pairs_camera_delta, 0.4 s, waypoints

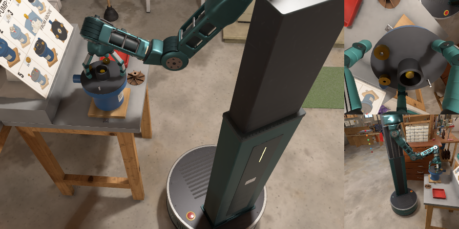R -247 -177 1204, 0 59 81, 10 80 -59, 120, tips 0 -68 152, 59 34 152, -59 34 152. Base. Camera 1050, 0 -59 -81

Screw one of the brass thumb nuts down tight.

position x=-1 y=-8 z=-11 grip=-1 thumb thumb_x=+0 thumb_y=+1 thumb_z=+0 index index_x=-1 index_y=-1 index_z=+0 middle middle_x=+1 middle_y=-1 middle_z=+0 | base forward=+0 left=+0 turn_left=+0.0
